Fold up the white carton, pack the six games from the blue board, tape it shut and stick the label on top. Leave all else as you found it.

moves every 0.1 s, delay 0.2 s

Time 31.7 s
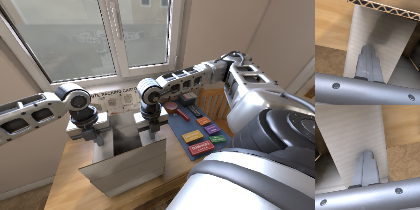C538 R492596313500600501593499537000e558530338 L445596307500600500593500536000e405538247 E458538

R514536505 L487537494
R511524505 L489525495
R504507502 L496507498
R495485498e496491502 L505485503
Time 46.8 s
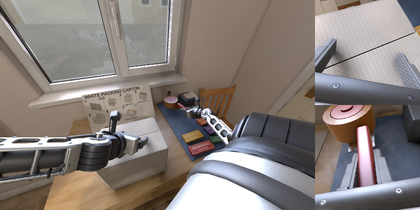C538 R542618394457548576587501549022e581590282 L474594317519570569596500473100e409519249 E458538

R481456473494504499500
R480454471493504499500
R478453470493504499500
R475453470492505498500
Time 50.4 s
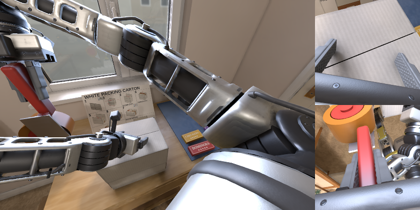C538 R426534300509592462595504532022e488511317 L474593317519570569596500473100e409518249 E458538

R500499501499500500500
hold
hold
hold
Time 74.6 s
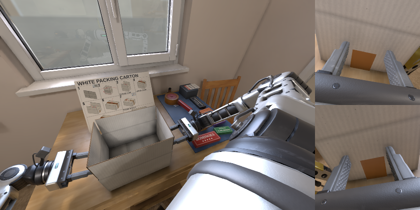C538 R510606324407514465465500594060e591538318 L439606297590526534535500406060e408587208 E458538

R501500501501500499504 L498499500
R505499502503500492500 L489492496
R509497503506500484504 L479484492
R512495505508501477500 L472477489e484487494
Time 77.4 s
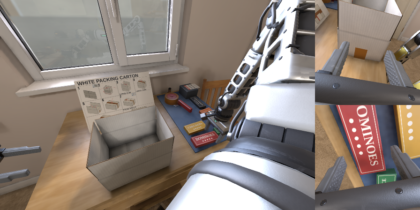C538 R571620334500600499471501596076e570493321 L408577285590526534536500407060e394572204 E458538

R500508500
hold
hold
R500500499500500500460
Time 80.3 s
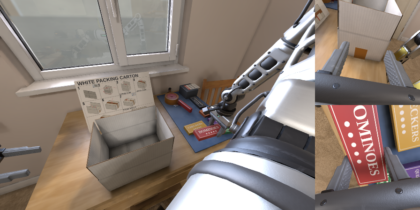C538 R571608334500600499471501596052e583487306 L408577285590526534536500407060e394572204 E458538

Re518511488
Re518512487
Re518513487
Re518514487
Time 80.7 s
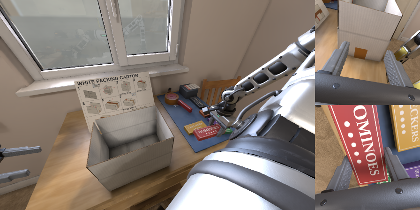C538 R571608334500600499470501596052e590492301 L408577285590526534535500407060e394572204 E458538

Re517515488
Re515515488
Re514516488
Re514517488
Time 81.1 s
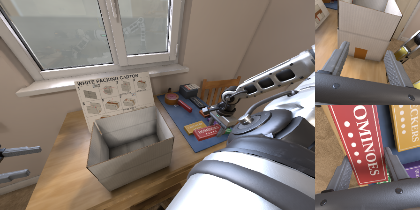C538 R571608334500600499471501596052e598498296 L408577285590526534536500407060e394572204 E458538

Re513518488
Re512518488
Re511519489
R498497499500500501500e510517488
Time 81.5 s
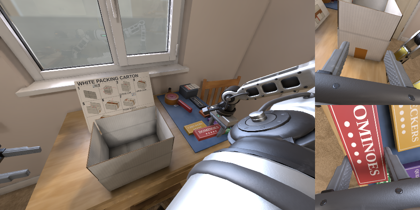C538 R571608334500600499471501596052e604506290 L408577285590526534535500407060e394572204 E458538

R492486495498499507500e509509481
R485472489496499514500
R478459484495499520500
R472453482494499524500
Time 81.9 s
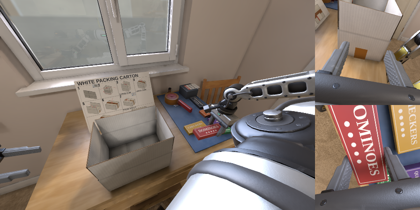C538 R567602331489599496470500595052e607510282 L408577285590526534536500407060e394572204 E458538

R468451482493499526500
R466452482492497526500e506515478
R462454483493490523500
R458457483495483520500
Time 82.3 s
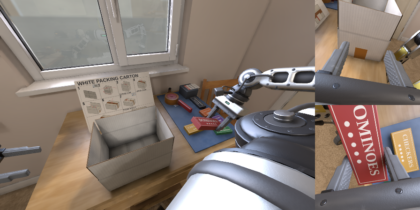C538 R552579323451586485466497594052e610512269 L408577285590526534535500407060e394572204 E458538

R453460483496479519500
R451462483497477519500
R452469483499475517500
R454476484502474514500
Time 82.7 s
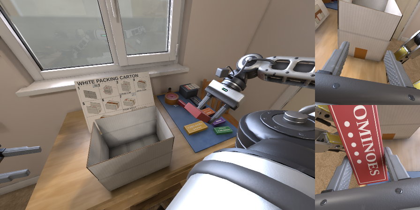C538 R532562315438569462439488578052e611519277 L408577285590526534535500407060e394572204 E458538

R456482486507473509500
R457486488511471504500
R458490491513470503500
R460493494514471502500
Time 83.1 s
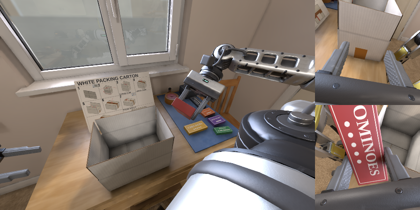C538 R515555310449568447416475549052e604525301 L408577285590526534536500407060e394572204 E458538

R464498498518474498500
R467503503522479494500
R469508509527481491500e439501542 Le500500500
R471511513530482490500e436494534
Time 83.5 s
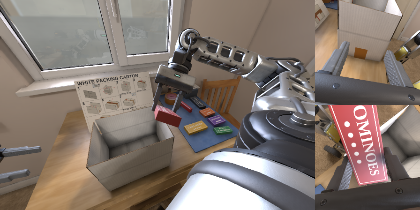C538 R497554309476586455404473500052e581531326 L408577285590526534536500407060e394572204 E458538

R471511515529484490500e439493526
R471512514526486491500e444494518
R469513511519489493500e450492511
R466513506513493496500e458490506
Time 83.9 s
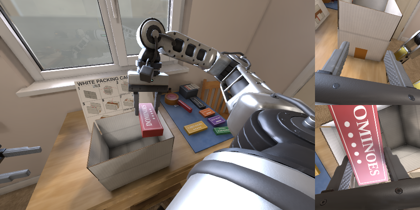C538 R486559315495599488405492472052e554529339 L408578285590526534536500407060e394572204 E458538

R460514500507496498500e457493503
R455516494e453500500
R457519492e458506498
R466525493e469509497
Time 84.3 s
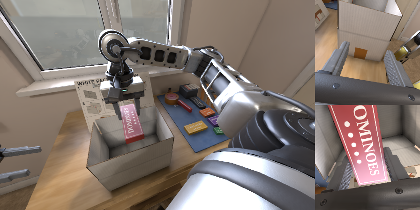C538 R466566315500600501407500464052e534526340 L408577285590526534536500407060e394572204 E458538

R482539495e486516499
R495555498
R500570500
R501579500
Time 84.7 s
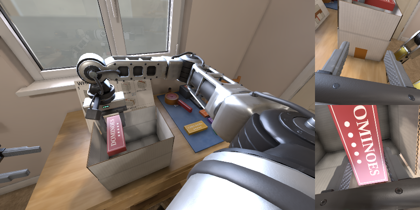C538 R459586314500600501407500464052e526533339 L408577285590526534536500407060e394572204 E458538

R502574499e502540494
R502562499
R501544499
R501530500
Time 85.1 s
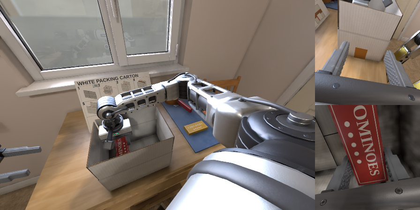C538 R459616313500600500407500464052e526549337 L408577285590526534536500407060e394572204 E458538

R501519500
R501514500499500500510
R501507500499500500508
hold
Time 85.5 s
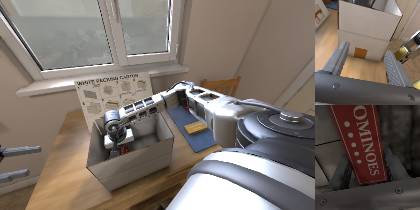C538 R459623314500600500407500464062e526554336 L408577285590526534536500407060e394572204 E458538

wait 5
R500500499
hold
hold
hold
R500486500501501500500
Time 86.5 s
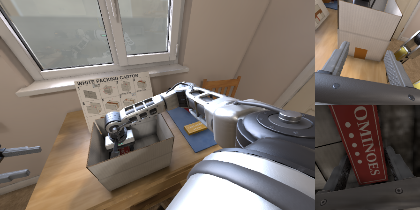C538 R459624313500600500407499464060e526554336 L408577285590526534536500407060e394572204 E458538

R500470500
R500455500
R500445500500500499500
R500434500
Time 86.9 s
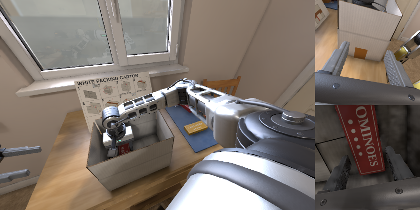C538 R459612313499600501406499465060e527549337 L408577285590526534535500407060e394572204 E458538

R500428500
R500431500
R503437501
R516448506e513472502
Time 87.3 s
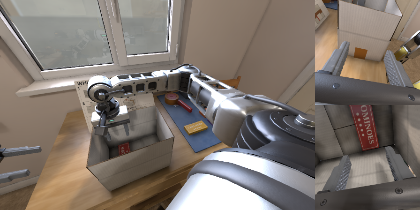C538 R459582313500600501406500465060e526536339 L408577285590526534535500407060e394572204 E458538

R531460513500501500500e533471503
R537476519501508501500e543481502
R536490523501517501500e544494500
R534498526502526502500e543500497
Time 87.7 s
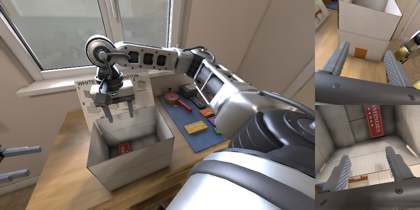C538 R470564318499600502405499469060e537525340 L408578285590526534536500407060e394572204 E458538

R535499529503532503509
R539501528503532502500
R543505527502530501511
R546510526501528501500
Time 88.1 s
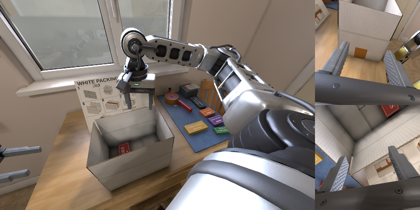C538 R486563330497600506401496513069e557525338 L408577285590526534536500407060e394572204 E458538

R549514525501527501500
R549518521501526501500
R549521518500525500500
R548524516499523500500
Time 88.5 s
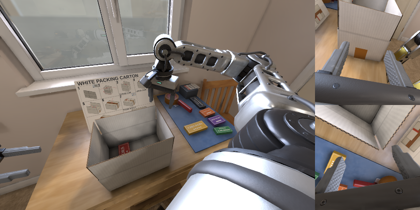C538 R507569341498600509415494552080e579529328 L408577285590526534536500407060e394572204 E458538

R547528514499522500503
R545530511498521500500
R543532509497519500500
R542535507497519500500e521501475
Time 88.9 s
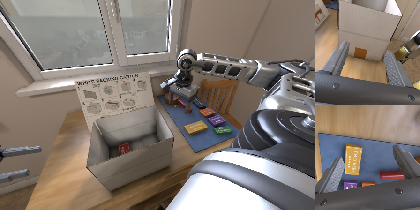C538 R528581347500600506437495578083e594530315 L408577285590526534536500407060e394572204 E458538

R540536504496518500500
R534531502497514501500
R527524501498511500500
R515513501499506500500
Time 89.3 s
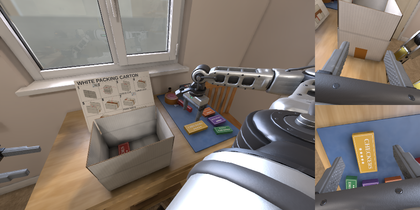C538 R547597349500600501461500592083e601529305 L408577285590526534536500407060e394572204 E458538

hold
R500500500
hold
R502502501
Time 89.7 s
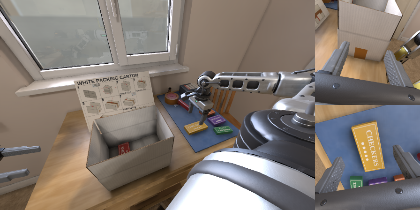C538 R549599349500600500465500594083e602529303 L408577285590526534536500407060e394572204 E458538

R514513505
R528525510
R533533512
R528534511e500502501
R516532506e498503505
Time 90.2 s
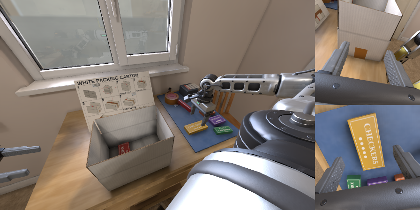C538 R557607352500600500465500594083e603528302 L408577285590526534536500407060e394572204 E458538

R505527502e495502509
R501521500e496502508
R500515500
R500507500
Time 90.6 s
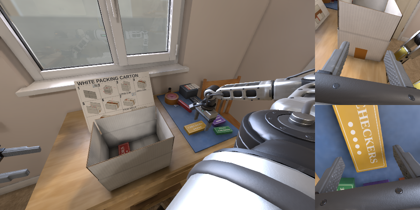C538 R563622354500600500464500593083e601530305 L408577285590526534536500407060e394572204 E458538

R500502499
hold
R500500500500500500460
R500500500500500500460
